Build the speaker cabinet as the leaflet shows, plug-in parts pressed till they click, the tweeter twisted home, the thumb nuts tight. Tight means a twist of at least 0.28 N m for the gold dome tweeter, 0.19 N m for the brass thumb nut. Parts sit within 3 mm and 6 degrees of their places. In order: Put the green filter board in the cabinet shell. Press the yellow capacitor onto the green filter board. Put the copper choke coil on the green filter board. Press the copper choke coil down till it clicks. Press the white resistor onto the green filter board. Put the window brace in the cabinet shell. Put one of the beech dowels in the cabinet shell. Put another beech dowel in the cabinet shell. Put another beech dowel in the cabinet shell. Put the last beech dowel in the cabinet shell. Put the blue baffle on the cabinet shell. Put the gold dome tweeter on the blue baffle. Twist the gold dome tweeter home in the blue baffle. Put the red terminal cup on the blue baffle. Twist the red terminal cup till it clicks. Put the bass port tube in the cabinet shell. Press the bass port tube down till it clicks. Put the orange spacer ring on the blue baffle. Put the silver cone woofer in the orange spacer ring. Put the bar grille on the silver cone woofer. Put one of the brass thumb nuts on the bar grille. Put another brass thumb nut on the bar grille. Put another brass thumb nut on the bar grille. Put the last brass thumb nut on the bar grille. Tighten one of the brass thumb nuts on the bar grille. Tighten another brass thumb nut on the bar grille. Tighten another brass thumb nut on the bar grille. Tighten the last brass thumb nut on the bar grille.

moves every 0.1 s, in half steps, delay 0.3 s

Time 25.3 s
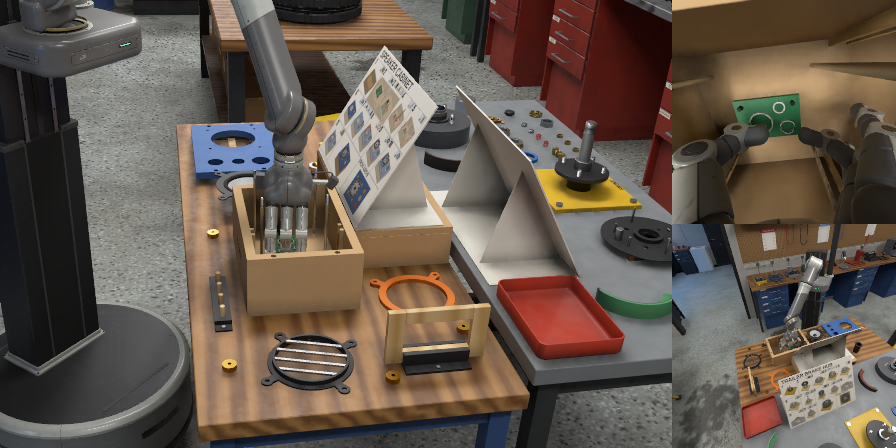C528 R485711626499600498504498400036t500469658i530595676m500528661r470595676e442567677

R500404500t500501500i500513490r500511491
R500420500i500510492r500506495
R500448500i500507495r500503497
R499472498r500505496
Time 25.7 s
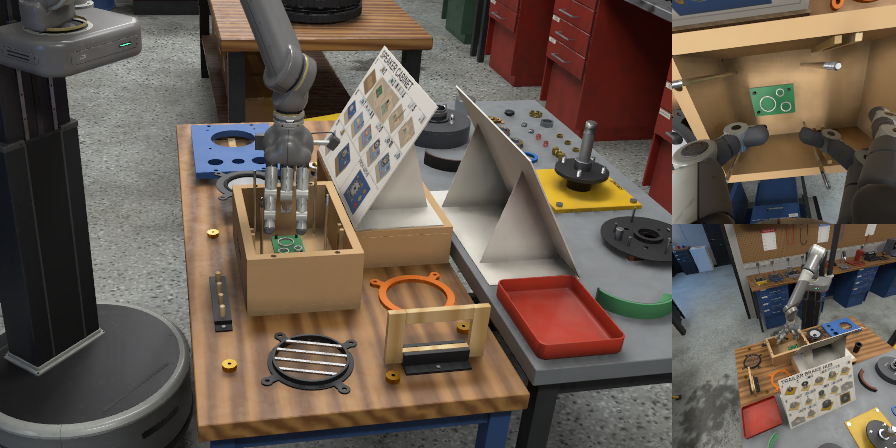C528 R485686626499600498504498400036t500469658i530616664m500529660r470620661e437552681

R500488500
R502494499
R500496500r500501499
R500498500
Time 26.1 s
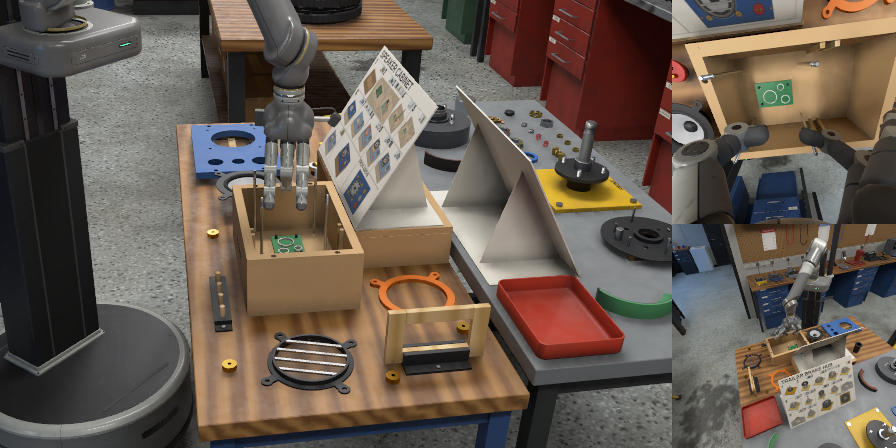C528 R485676626499600498504498400036t500469658i530625657m500529660r470623658e433545684

hold
hold
hold
Rt500498503m500502503
Rt500486513m500515513
